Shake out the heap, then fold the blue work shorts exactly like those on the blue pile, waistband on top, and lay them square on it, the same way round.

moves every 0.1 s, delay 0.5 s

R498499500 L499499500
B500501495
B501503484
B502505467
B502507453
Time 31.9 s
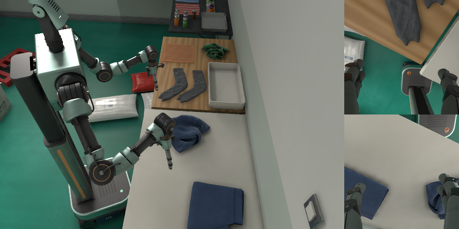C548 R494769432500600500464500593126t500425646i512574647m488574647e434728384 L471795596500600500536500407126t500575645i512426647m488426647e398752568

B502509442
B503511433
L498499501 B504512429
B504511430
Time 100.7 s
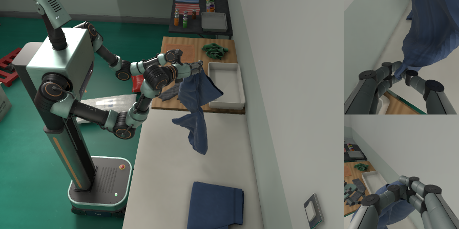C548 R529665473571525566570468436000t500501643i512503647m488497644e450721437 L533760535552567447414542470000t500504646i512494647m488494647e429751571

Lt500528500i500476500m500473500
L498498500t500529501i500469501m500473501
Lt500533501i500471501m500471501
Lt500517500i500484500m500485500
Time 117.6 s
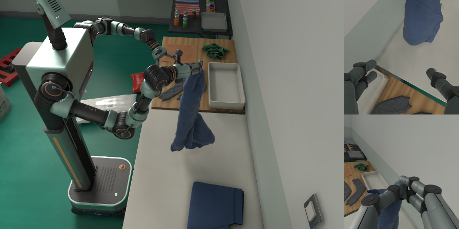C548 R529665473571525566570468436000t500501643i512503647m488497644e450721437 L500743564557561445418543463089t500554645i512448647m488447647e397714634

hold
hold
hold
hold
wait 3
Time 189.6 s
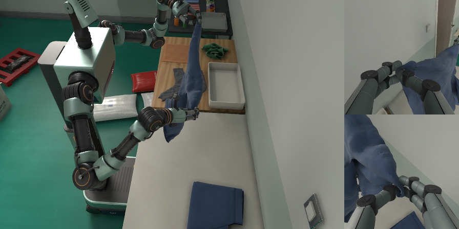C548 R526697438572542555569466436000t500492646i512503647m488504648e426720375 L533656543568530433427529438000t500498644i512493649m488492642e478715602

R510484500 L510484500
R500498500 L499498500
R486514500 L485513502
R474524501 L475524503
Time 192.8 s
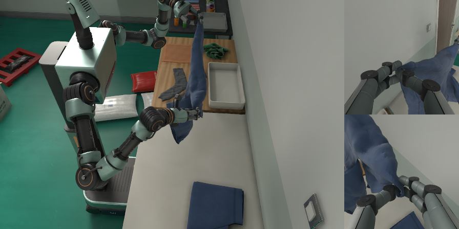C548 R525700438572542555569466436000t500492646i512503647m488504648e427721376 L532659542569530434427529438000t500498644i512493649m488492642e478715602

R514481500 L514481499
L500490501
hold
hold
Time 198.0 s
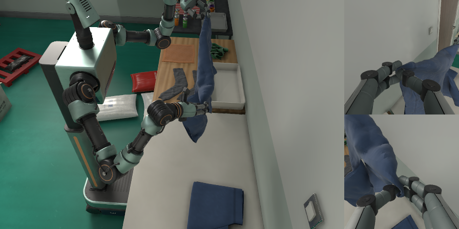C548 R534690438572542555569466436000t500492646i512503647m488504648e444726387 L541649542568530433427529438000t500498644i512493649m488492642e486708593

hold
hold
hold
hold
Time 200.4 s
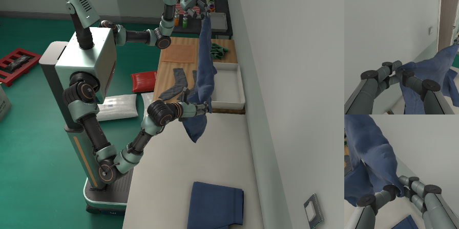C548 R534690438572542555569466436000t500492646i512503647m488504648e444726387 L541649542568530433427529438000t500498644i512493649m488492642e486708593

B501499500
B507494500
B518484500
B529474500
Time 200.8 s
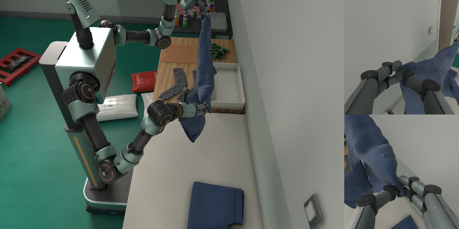C548 R534690438572542555569466436000t500492646i512503647m488504648e444726387 L541649542568530433427529438000t500498644i512493649m488492642e486708593

B538466500
B542463500
B542463500
B537467500
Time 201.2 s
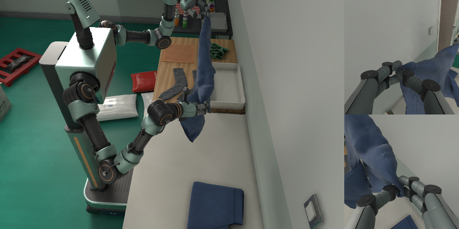C548 R534690438572542555569465436000t500492646i512503647m488504648e445727386 L541649542568530433427529438000t500498644i512493649m488492642e487708592

B529474500
B517485500
hold
hold
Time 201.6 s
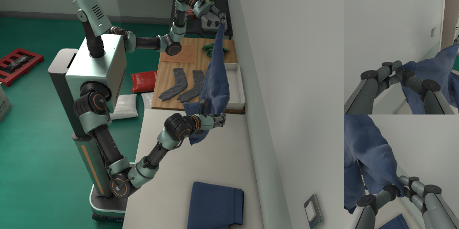C548 R552691420572542555569466436000t500492646i512503647m488504648e459727372 L559650524568530433427529438000t500498644i512493649m488492642e501709577

hold
hold
hold
hold
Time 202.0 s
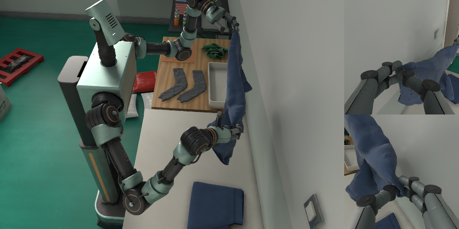C548 R562691409572542555569466436000t500492646i512503647m488504648e471726359 L569649513568530433427529438000t500498644i512493649m488492642e513708566

hold
hold
hold
hold
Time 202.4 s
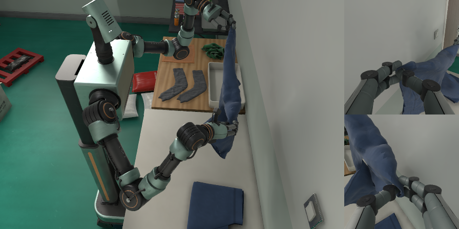C548 R559690412572542555569466436000t500492646i512503647m488504648e470726360 L566649516568530433427529438000t500498644i512493649m488492642e512708566

hold
hold
hold
hold
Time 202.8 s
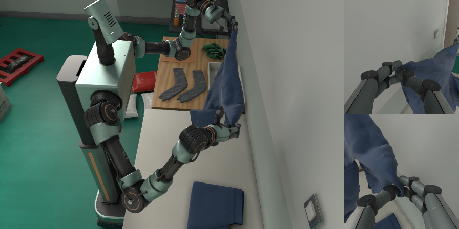C548 R561690411572542555569466436000t500492646i512503647m488504648e471726360 L568649515568530433427529438000t500498644i512493649m488492642e513708565

hold
hold
R510499500500501500500 L510499500
R524500499 L524499499500499500500
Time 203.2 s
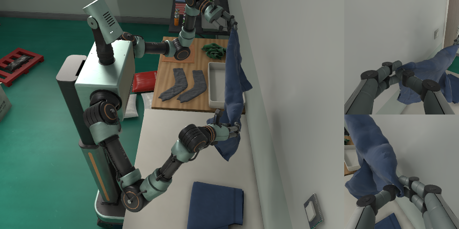C548 R561690411572542555569466436000t500492646i512503647m488504648e471727360 L568649515568530433427529438000t500498644i512493649m488492642e513708566

R531500499500502500500 L532501498500498500500
R532501499500502499500 L533501498500498500500
R530501499501502499500 L530501499499498500500
R528500498501503499500 L528500499499497499500
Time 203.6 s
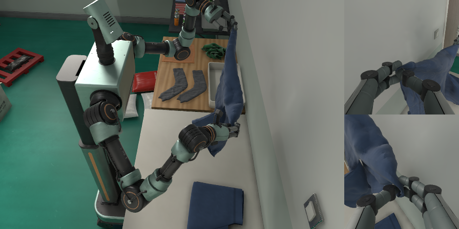C548 R561690411572542555569466436000t500492646i512503647m488504648e471726360 L568649515568530433427529438000t500498644i512493649m488492642e513708566

R527500498500503499500 L527501499500497499500
R529501499500503499500 L528502498500498499500
R530503499500503499500 L529504499500498500500
R530504498500503499500 L530505499500497500500
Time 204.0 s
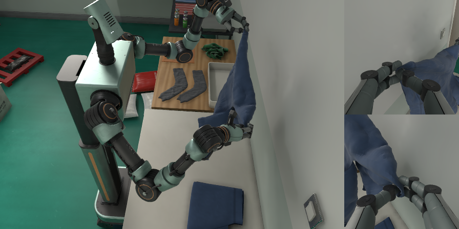C548 R575691411574541554567466434000t500492646i512503647m488504648e482729371 L582650514569531435428528437000t500498644i512493649m488492642e516707558

R528504498501503499500 L527506499499497499500
R524505499501503499500 L523507499499497499500
R520506499500503499500 L519507500500497500500
R517505499500504499500 L515507500500497500500
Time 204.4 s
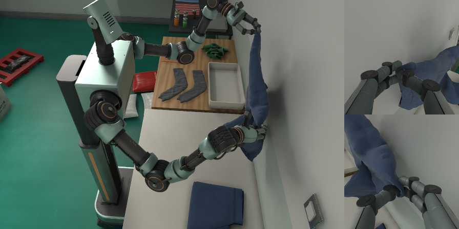C548 R588692410576540551564466431000t500492646i512503647m488504648e490729381 L595651513571530437430529435000t500498644i512493649m488492642e518705552

R513507500501504499500 L512509500500497500500
R508508500501503499500 L508510501499497499500
R503509500 L504511501
R500510500500501500500 L500513501500499500500
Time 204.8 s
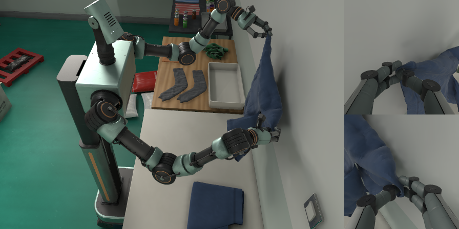C548 R601695410578539549562466429000t500492646i512503647m488504648e496726387 L607655513574530439432528432000t500498644i512493649m488492642e519703548

R498513500500501500500 L497515501
R498516500 L497518502
R498521499 L497522502
R498521500 L496523502
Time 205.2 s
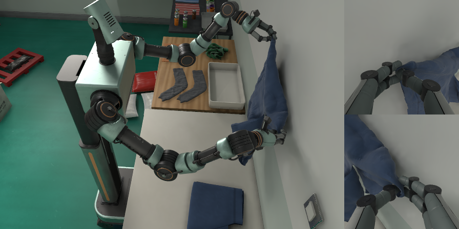C548 R606698410580538546558466426000t500492646i512503647m488504648e497726391 L613660513576530442435528429000t500498644i512493649m488492642e519704546

R497523500 L496525502
R497521500 L495524502
R496522500 L494524502
R496522500 L493523501
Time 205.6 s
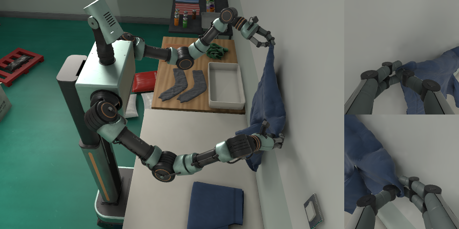C548 R607705409581538545557466425000t500492646i512503647m488504648e495729391 L613667513576530443436528429000t500498644i512493649m488492642e517710547

R496521500 L492523501
R497520500 L493522502
R497512500 L495512502
L497503501
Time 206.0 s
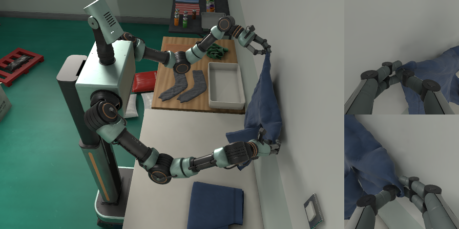C548 R606716409581538545557466425000t500492646i512503647m488504648e491734392 L612679514576530443436528429000t500498644i512493649m488492642e513718548

hold
hold
hold
hold
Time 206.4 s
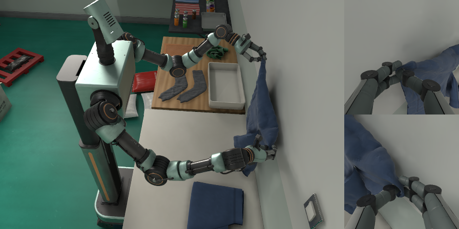C548 R605725409581538545557466425000t500492646i512503647m488504648e487738392 L610689514576530443436528429000t500498644i512493649m488492642e509726550

L498498500
R498498499 L498497499
hold
hold
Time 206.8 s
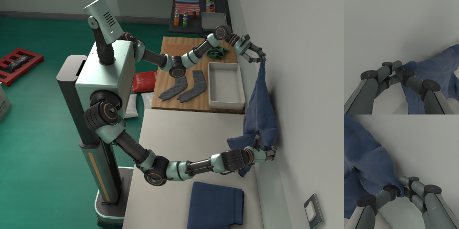C548 R605725409581538545557466425000t500492646i512503647m488504648e487739392 L609689514576530443435528429000t500498644i512493649m488492642e508727550

hold
hold
hold
hold
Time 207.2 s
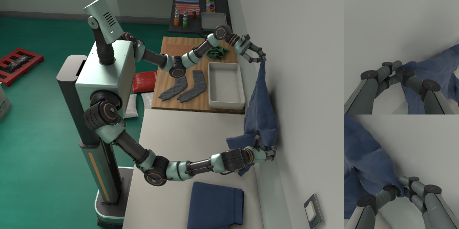C548 R605725409581538545557466425000t500492646i512503647m488504648e487739392 L609689514576530443435528429000t500498644i512493649m488492642e508727550

hold
hold
hold
hold
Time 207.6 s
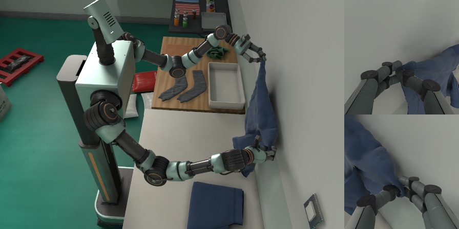C548 R605725409581538545557466425000t500492646i512503647m488504648e487739392 L609689514576530443435528429000t500498644i512493649m488492642e508727550

hold
hold
hold
hold
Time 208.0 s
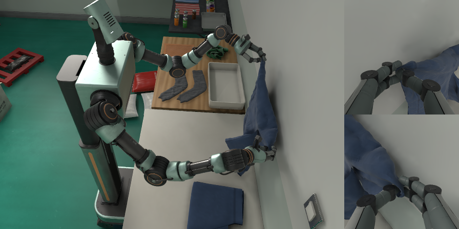C548 R605725409581538545557466425000t500492646i512503647m488504648e487739392 L609689514576530443435528429000t500498644i512493649m488492642e508727550

B499501500
B492506500
B480515500
B469525500
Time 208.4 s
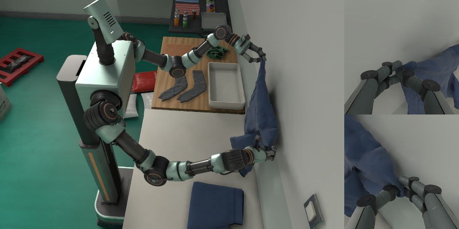C548 R605725409581538545557466425000t500492646i512503647m488504648e487739392 L609689514576530443435528429000t500498644i512493649m488492642e508727550

B460532500
B455536500
B455535500
B458533500
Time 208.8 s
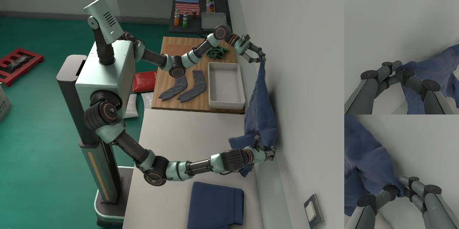C548 R604726410581538545557467425000t500492646i512503647m488504648e486739393 L609689515576531443435528429000t500498644i512493649m488492642e507727551

B465527500
B476519500
B487510500
hold
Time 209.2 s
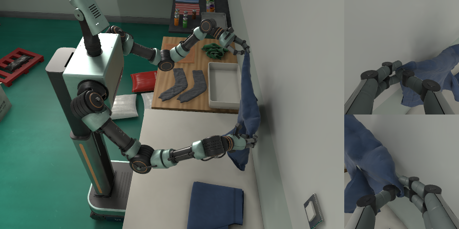C548 R586724426581538545557466425000t500492646i512503647m488504648e471739406 L590688532576530443436528429000t500498644i512493649m488492642e492727565

hold
hold
hold
hold
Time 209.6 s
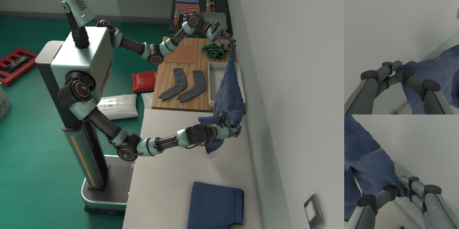C548 R573725438581538545557466425000t500492646i512503647m488504648e456738419 L578689543576530443435528429000t500498644i512493649m488492642e478727577

hold
hold
hold
hold
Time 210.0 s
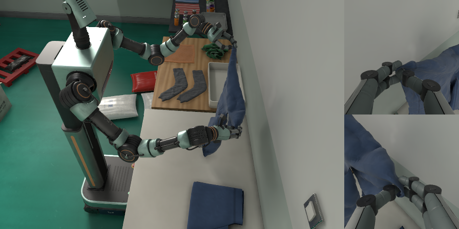C548 R575726436581538545557467425000t500492646i512503647m488504648e456738420 L579689541576531443435528429000t500498644i512493649m488492642e477727578

hold
hold
hold
hold
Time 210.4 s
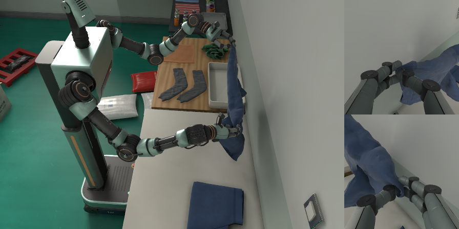C548 R573725437581538545557466425000t500492646i512503647m488504648e455739420 L578689543576530443436528429000t500498644i512493649m488492642e477727578

hold
hold
hold
hold
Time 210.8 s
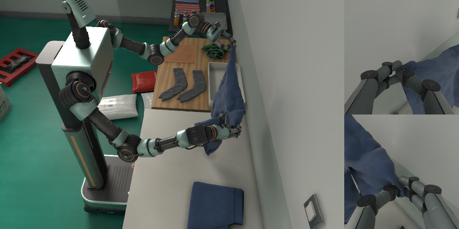C548 R574725437581538545557466425000t500492646i512503647m488504648e456739420 L578689542576530443435528429000t500498644i512493649m488492642e477727578

hold
hold
hold
hold
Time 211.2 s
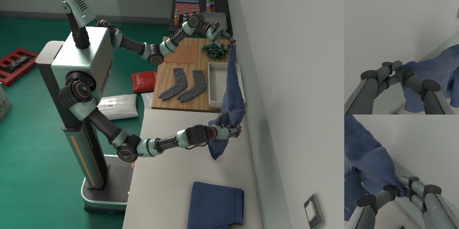C548 R574725437581538545557466425000t500492646i512503647m488504648e455739420 L578689542576530443435528429000t500498644i512493649m488492642e477727578

hold
hold
hold
hold
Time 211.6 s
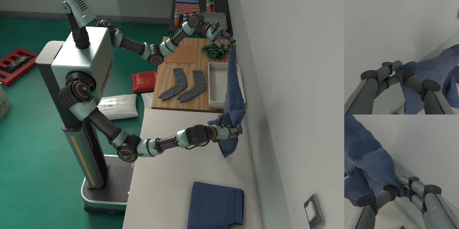C548 R574725437581538545557466425000t500492646i512503647m488504648e456739420 L578689542576530443435528429000t500498644i512493649m488492642e477727578

hold
hold
hold
hold
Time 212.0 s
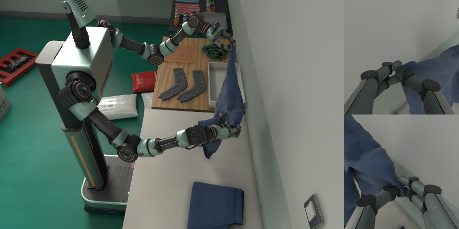C548 R574725437581538545557466425000t500492646i512503647m488504648e456739420 L578689542576530443435528429000t500498644i512493649m488492642e477727578

hold
hold
hold
hold
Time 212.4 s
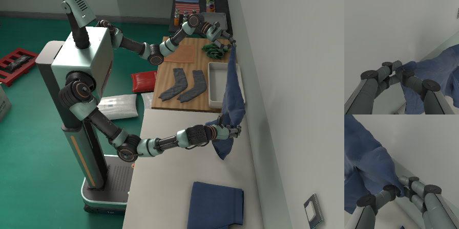C548 R574725437581538545557466425000t500492646i512503647m488504648e456739420 L578689542576530443435528429000t500498644i512493649m488492642e477727578

hold
hold
hold
hold
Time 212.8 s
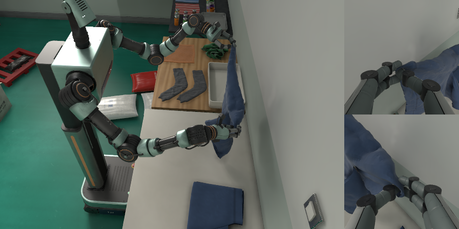C548 R574725437581538545557466425000t500492646i512503647m488504648e456739420 L578689542576530443435528429000t500498644i512493649m488492642e477727578

hold
hold
hold
hold
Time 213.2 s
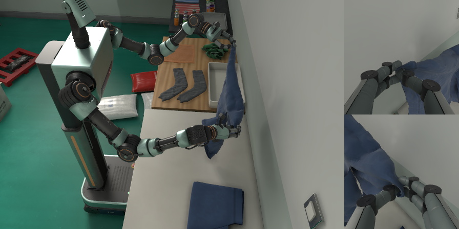C548 R574725437581538545557466425000t500492646i512503647m488504648e456739420 L578689542576530443435528429000t500498644i512493649m488492642e477727578

hold
hold
hold
hold
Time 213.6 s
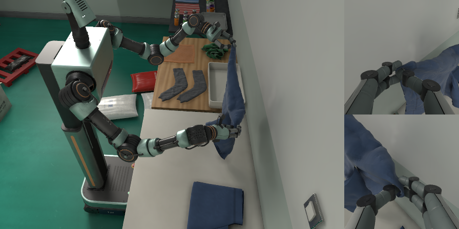C548 R574725437581538545557466425000t500492646i512503647m488504648e456739420 L578689542576530443435528429000t500498644i512493649m488492642e477727578

hold
hold
hold
hold
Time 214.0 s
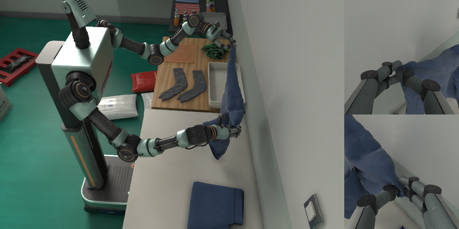C548 R574725437581538545557466425000t500492646i512503647m488504648e456739420 L578689542576530443435528429000t500498644i512493649m488492642e477727578

hold
hold
hold
hold
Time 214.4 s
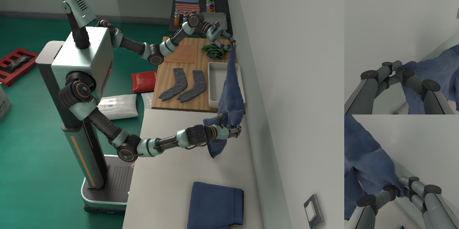C548 R574725437581538545557466425000t500492646i512503647m488504648e456739420 L578689542576530443435528429000t500498644i512493649m488492642e477727578

hold
hold
hold
hold
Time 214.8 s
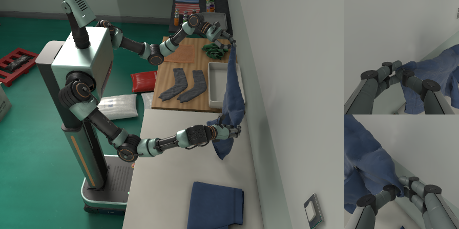C548 R574725437581538545557466425000t500492646i512503647m488504648e456739420 L578689542576530443435528429000t500498644i512493649m488492642e477727578

hold
hold
hold
hold
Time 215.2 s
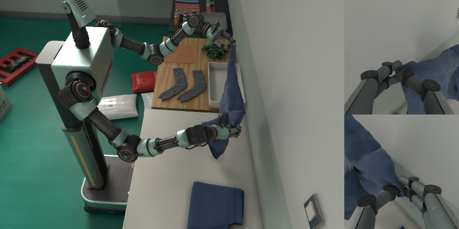C548 R574725437581538545557466425000t500492646i512503647m488504648e456739420 L578689542576530443435528429000t500498644i512493649m488492642e477727578

hold
hold
hold
hold
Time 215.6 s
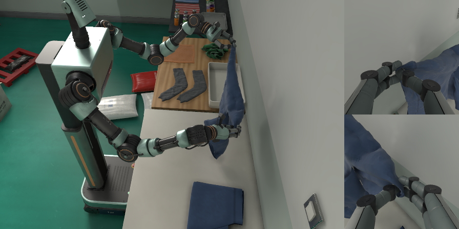C548 R574725437581538545557466425000t500492646i512503647m488504648e456739420 L578689542576530443435528429000t500498644i512493649m488492642e477727578

hold
hold
hold
hold
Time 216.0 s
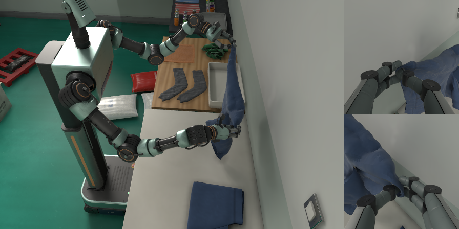C548 R574725437581538545557466425000t500492646i512503647m488504648e456739420 L578689542576530443435528429000t500498644i512493649m488492642e477727578

hold
hold
hold
hold
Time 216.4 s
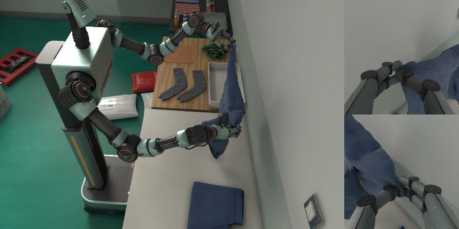C548 R574725437581538545557466425000t500492646i512503647m488504648e456739420 L578689542576530443435528429000t500498644i512493649m488492642e477727578

hold
hold
hold
hold
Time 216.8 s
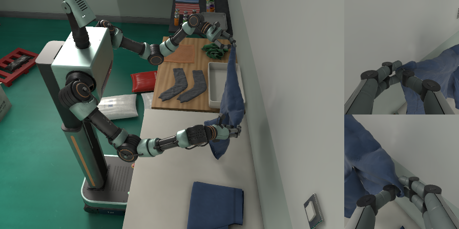C548 R574725437581538545557466425000t500492646i512503647m488504648e456739420 L578689542576530443435528429000t500498644i512493649m488492642e477727578

hold
hold
hold
hold
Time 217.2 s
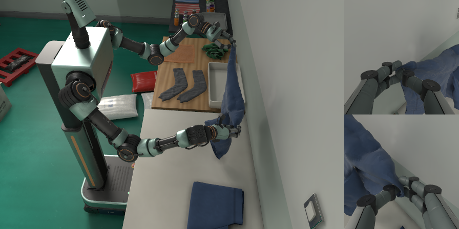C548 R574725437581538545557466425000t500492646i512503647m488504648e456739420 L578689542576530443435528429000t500498644i512493649m488492642e477727578

hold
hold
hold
hold
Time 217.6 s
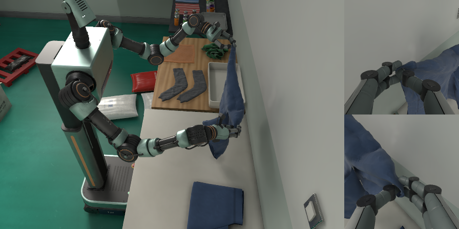C548 R574725437581538545557466425000t500492646i512503647m488504648e456739420 L578689542576530443435528429000t500498644i512493649m488492642e477727578

hold
hold
hold
hold
